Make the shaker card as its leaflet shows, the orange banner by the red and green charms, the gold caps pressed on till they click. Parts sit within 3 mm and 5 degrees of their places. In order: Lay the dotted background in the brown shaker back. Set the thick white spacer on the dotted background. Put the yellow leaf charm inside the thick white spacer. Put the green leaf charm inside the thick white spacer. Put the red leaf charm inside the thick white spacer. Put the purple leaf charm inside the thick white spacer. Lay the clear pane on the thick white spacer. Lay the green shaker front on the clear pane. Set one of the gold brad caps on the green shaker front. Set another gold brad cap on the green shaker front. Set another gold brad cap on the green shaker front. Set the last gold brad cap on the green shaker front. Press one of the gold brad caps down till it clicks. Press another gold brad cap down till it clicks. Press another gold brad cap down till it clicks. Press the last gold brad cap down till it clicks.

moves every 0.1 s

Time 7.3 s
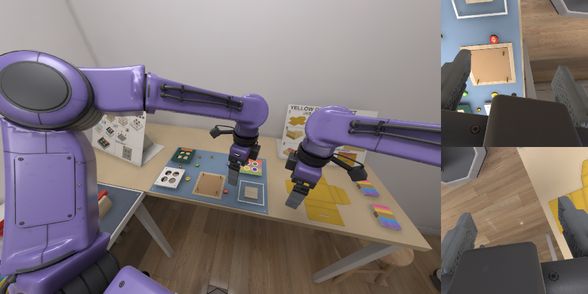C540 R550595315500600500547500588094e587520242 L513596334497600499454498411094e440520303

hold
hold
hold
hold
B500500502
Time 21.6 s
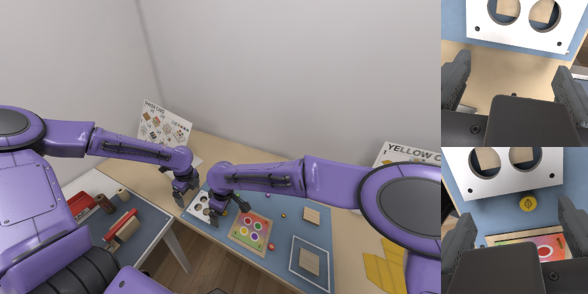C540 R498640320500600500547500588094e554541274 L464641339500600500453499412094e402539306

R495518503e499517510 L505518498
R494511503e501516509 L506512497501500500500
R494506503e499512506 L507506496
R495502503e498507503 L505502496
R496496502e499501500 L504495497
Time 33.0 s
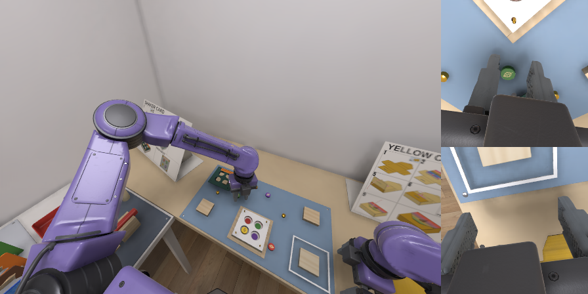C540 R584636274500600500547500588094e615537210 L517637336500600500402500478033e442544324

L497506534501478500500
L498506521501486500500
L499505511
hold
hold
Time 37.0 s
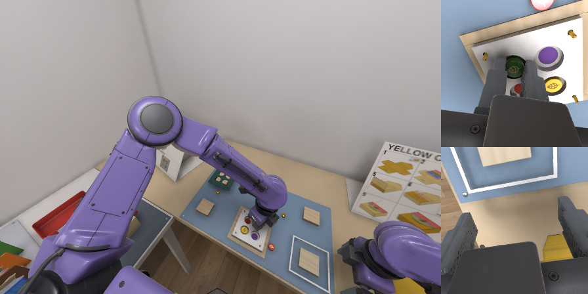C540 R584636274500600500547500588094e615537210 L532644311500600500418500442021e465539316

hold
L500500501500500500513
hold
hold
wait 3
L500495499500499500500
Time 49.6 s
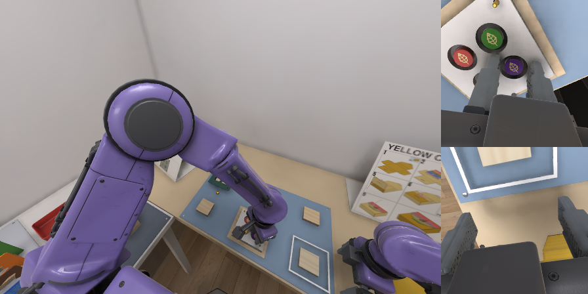C540 R584636274500600500547500588094e615537210 L528644302500600500532500405033e474524295

L501487500500504500500
L507480497500511500500
L518477493500523500500
L531480487500535500540
L543486483500545500540e512518515
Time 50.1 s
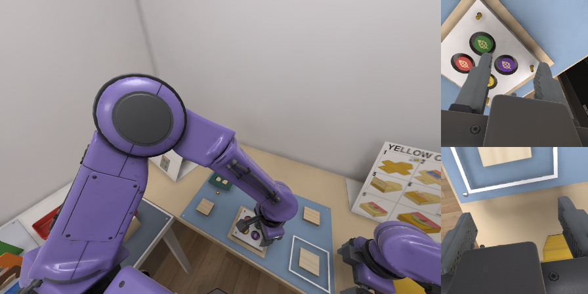C540 R584636274500600500547500588094e615537210 L532638300500600500515500401050e473523296

L548492480500548500540
L547496481500546500520
L539498484500538500500
L529499488500529499500
L519500492500519499500
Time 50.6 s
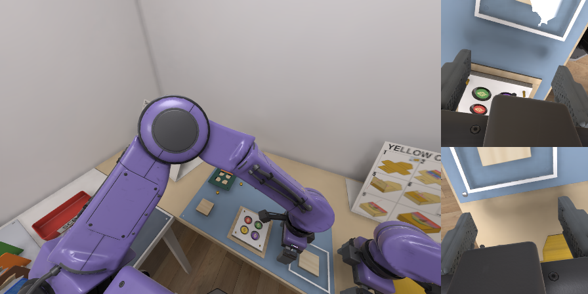C540 R584636274500600500547500588094e615537210 L548636294499600500458500409094e479532300

hold
hold
hold
hold
hold
R500509500 L500509500
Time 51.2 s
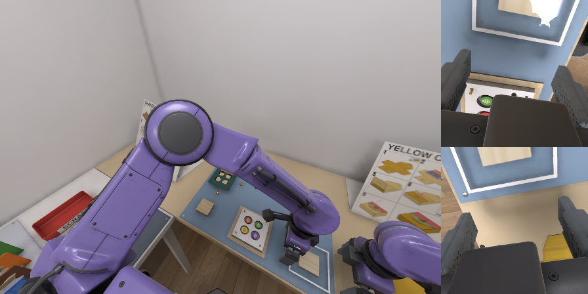C540 R584636274500600500547500588094e615537210 L550636293500600500452500412094e481533301

R500519500 L501518500
R499525501 L502525499
R498526502e505508519 L504525498
R495519503 L505520497
R493512503 L506513496
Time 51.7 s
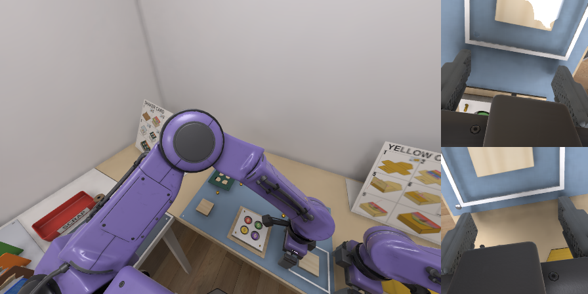C540 R583644275500600500547500588094e616539215 L551644292500600500453500412094e485537301

R493506503 L506506496
R494502503 L505502497
R496496502 L503496498
R495489503 L501489499
R489481507 L494481503
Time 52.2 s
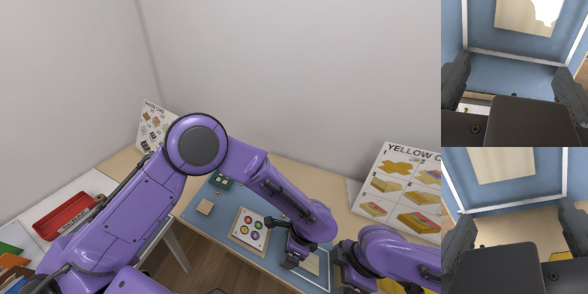C540 R582644275501600500547500588094e615538218 L552644292499600501453500412094e486538300

R479475512 L484475509e476485509
R463477522 L468477518
R449482530e475482545 L454482527
R439489537e468483559 L443489534
R433495540e463487564 L438494536
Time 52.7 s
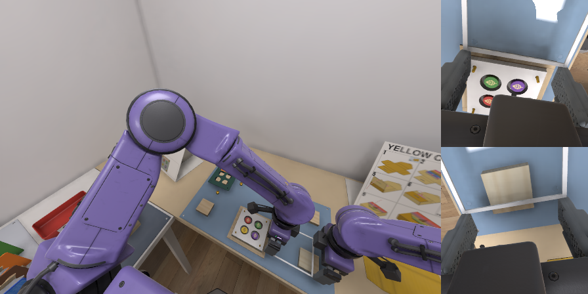C540 R568637284501600499547500588094e609532228 L538637301500600501453501412094e474531304

R431498540e459491564 L436497537
R432499539e457496560 L437499535
R437499535e459499551 L442499532
R444499531e464502542 L450499528
R456499524 L462499521
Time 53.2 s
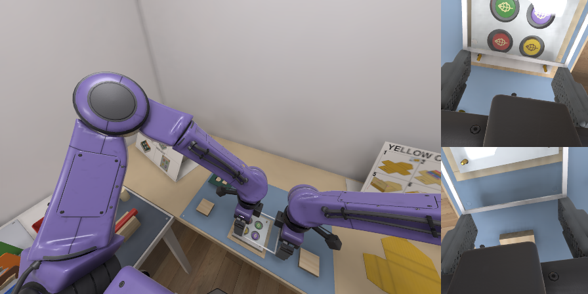C540 R547637297502600499547500588094e594530250 L516637313500600501453501412094e454528310

R467499518 L473499514
L485499507
R488499506
hold
hold
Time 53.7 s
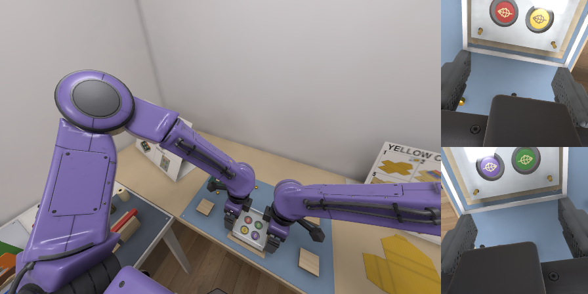C540 R540637300501600499547501588094e588530255 L510637317499600501452501412094e447527311

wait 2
R498505502 L503506499
R498512503 L503512499
R498517503 L503517499
R498517503 L503518499
R498514502 L503516499
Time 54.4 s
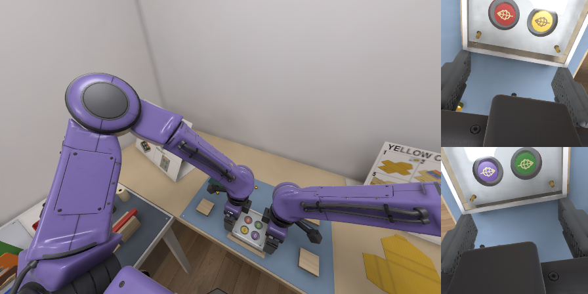C540 R540641301501600499547501588094e587532258 L510641317499600501452501412094e449529312

R498511501 L503512498
R500507500 L501507499
R502504499 L499504500
L498501501
R502500499
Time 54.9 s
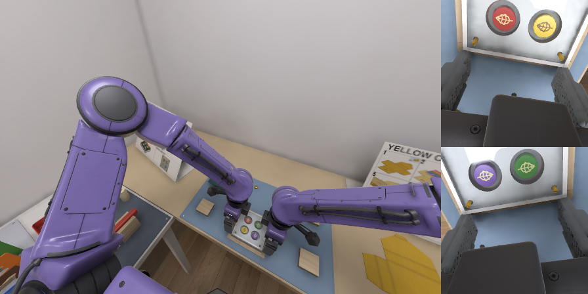C540 R540644300500600500547500588094e587533259 L510644317500600501452501412094e450530313

L498500500
hold
hold
hold
R500492502 L499492502
R498484506 L497484506500500501500
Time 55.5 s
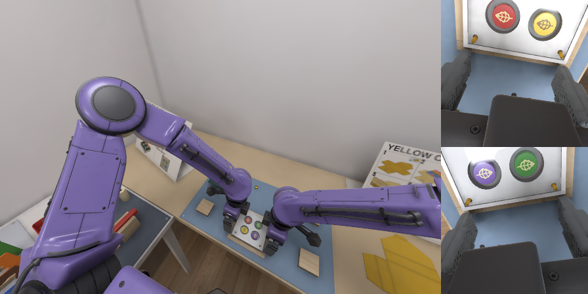C540 R541644300500600500547500588094e587533258 L509644317500600500453500412094e450530313

R493478518 L492478518501500502500
R487478531e494504508 L485477532502500503500e477499500
R480483546500500501500 L478482547502500505500
R475489556 L473488558503500506500
R473495563501500501500 L470494565503500506500
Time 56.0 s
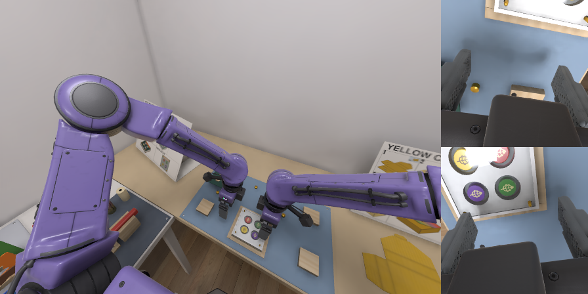C540 R536637312500600500547500588094e584534262 L504636329496600502453500412094e442530314

R472497565501500501500 L469497567503500506500
R472499565 L468498567503500506500
R472499565501500502500 L468498567504500507500e491516512
R472500566 L468499568504500507500
R472500565 L469499567504500507500
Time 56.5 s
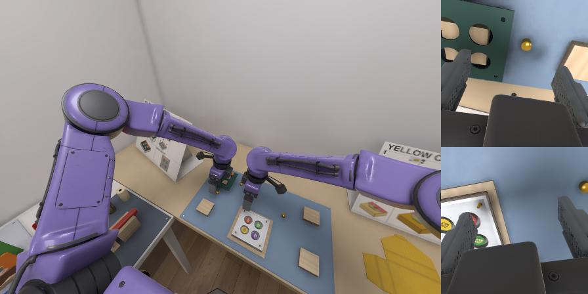C540 R527636336498600500547501588094e572545274 L493635354488599506452500412094e438535318

R474500560502500501500 L471499562503500506500
R477500551502500501500 L475499553503500505500
R483500539 L480499541
R488499528 L486499528502500503500
R493500517 L492499517
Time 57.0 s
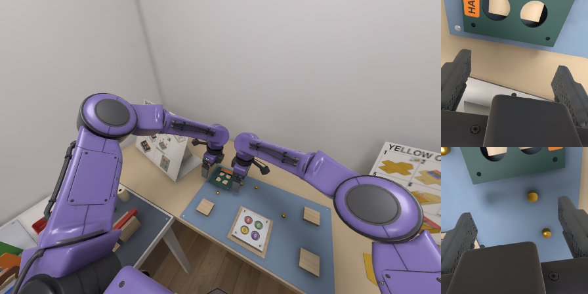C540 R519636354497600501547500588094e558559282 L484635373483598508453499412094e438540321

hold
hold
L500500501501500500500
hold
hold
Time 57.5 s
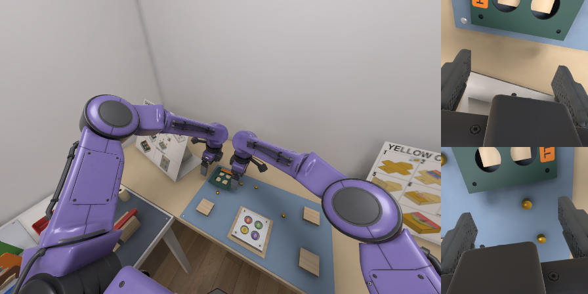C540 R518636357497600502547500588094e556561282 L483635375481598510453500412094e438541322

hold
R500509500 L501509499
R500519500 L501519499
R499526501 L502526498
R498526502 L504526499
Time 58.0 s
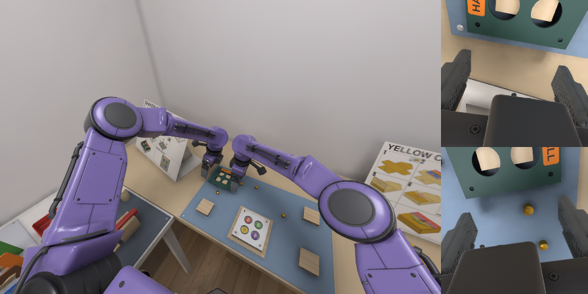C540 R518641357497600502547500588094e555563283 L483640375481598510453500412094e439542322

R496519503 L505520498
R494512503 L507512497
R494506503 L507506496
R495502503 L506501496
R496496502 L504495497
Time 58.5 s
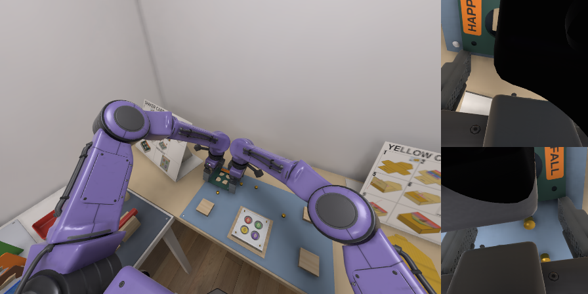C540 R516645358498600502547500588094e552568284 L485644374481598510453500412094e442544324

R498489499e504496500 L503489496e496496498
R501480490 L507480488499500498500
R507474479 L512475477
R514476462 L520477460498500495500
R521481447500500501500 L526482445497500494500
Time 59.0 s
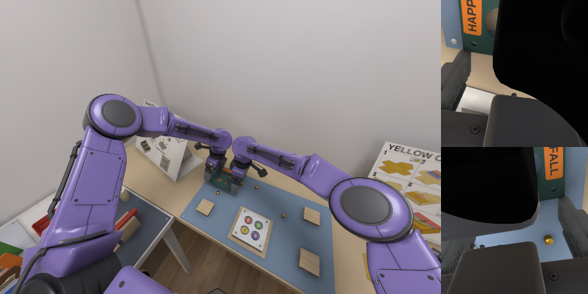C540 R519639352499600502547499588094e558560282 L488638368483598509453500412094e440540321

R526488435 L531489433496500493500
R528493429499500500500 L533495428496501493500e500480486
R528496427 L534498425496501493500e503483487
R528498426 L534500425496501492500
R529499426498500500500e539466463 L534500425495500492500
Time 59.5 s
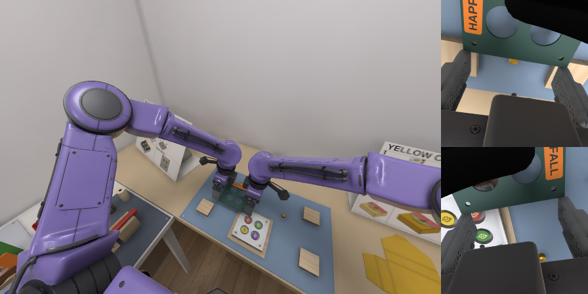C540 R530636326500600502547498588094e575541271 L499636343491599505453500412094e441533316

R528499428e536470462 L533500426495500492500
R526499434e532476464 L531500432496500493500
R522499442e526480467 L527500440496500493500
R516499455e520486474 L521500454
R510499468499500500500e514490481 L516500466
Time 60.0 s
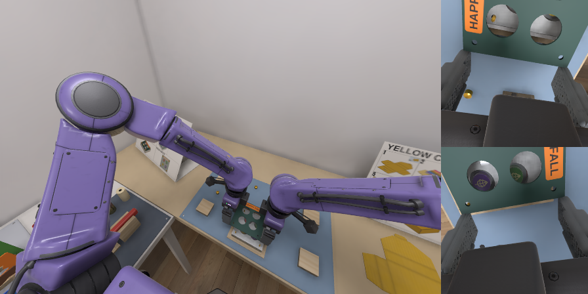C540 R539637304500600501547499588094e586531258 L508637321498600501453500412094e445528312

R505499481 L510500479
hold
L504499495499500498500
L503499497
hold
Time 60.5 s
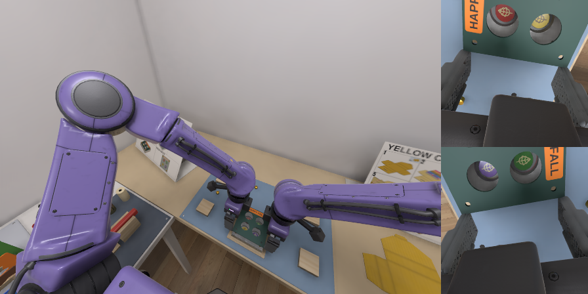C540 R541637301501600500547499588094e588530255 L510637317498600500453499412094e447527311

R497499500
R497500500 L503500499
R497506501 L503506499
R498512501 L503512500
R497516501 L503516500
R497517501 L503517500
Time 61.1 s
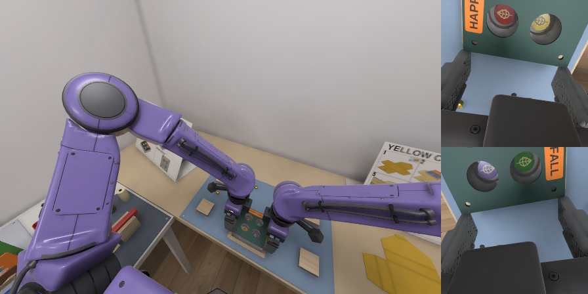C540 R541639301501600500547500588094e587531257 L510639317499600500453499412094e448528312

R497515501 L503515499
R498512500 L502512499
R500507499 L501507500500500498500
R501504498 L498504501
R502501498
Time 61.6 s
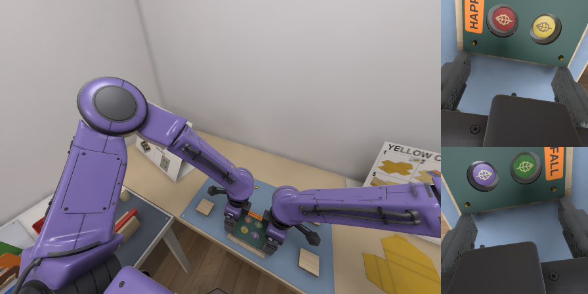C540 R541644301501600500547499588094e587532259 L510644317499600500453499412094e450530313

R502500498500501501500
R501500499
hold
hold
R502492499 L499494501
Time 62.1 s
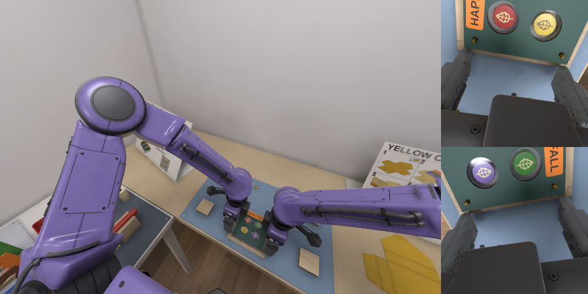C540 R541644300500600500548500588094e587532258 L510644317500600500453500412094e449530313

R506485498 L498488503
R517478494 L495482510
R530477489e527493468 L490480518500500500460
R544481485e536496460 L485482528500500500460
R554486481e541501454 L481487536500500500460
